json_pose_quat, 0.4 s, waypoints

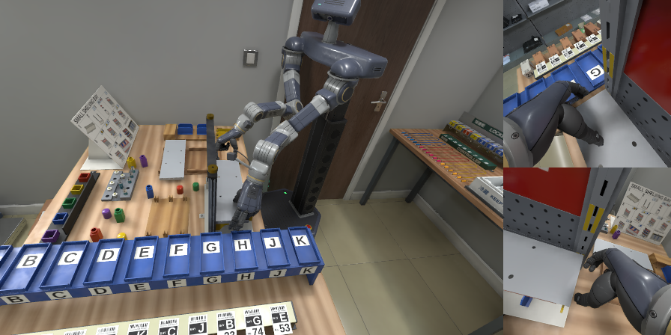R 561 177 965, 8 32 -94, 94 -34 -3, 56, tips 16 11 125, 23 82 125, 6 82 125, -10 40 66, -22 40 59. L 625 502 975, 25 -28 -93, -36 -92 18, 92, tips 15 7 125, 24 -100 125, 6 -100 126, -9 -40 65, -21 -39 60. Base. Camera 831 1025 1610, -34 -72 -61, -93 36 10
{"right": {"position": [0.561, 0.177, 0.965], "rotation": [0.109, -0.807, -0.566, -0.127], "gripper": 0.056, "thumb": [0.016, 0.011, 0.125], "index": [0.023, 0.082, 0.125], "middle": [0.006, 0.082, 0.125], "ring": [-0.010, 0.040, 0.066], "little": [-0.022, 0.040, 0.059]}, "left": {"position": [0.625, 0.502, 0.975], "rotation": [0.120, 0.967, -0.168, 0.151], "gripper": 0.092, "thumb": [0.015, 0.007, 0.125], "index": [0.024, -0.100, 0.125], "middle": [0.006, -0.100, 0.126], "ring": [-0.009, -0.040, 0.065], "little": [-0.021, -0.039, 0.060]}, "base": [0.000, 0.000, 0.000]}

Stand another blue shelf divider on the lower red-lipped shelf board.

{"right": {"position": [0.542, 0.171, 0.996], "rotation": [0.109, -0.808, -0.565, -0.127], "thumb": [0.016, 0.011, 0.124], "middle": [0.006, 0.081, 0.125]}, "left": {"position": [0.611, 0.516, 1.006], "index": [0.024, -0.099, 0.125], "little": [-0.021, -0.038, 0.060]}}
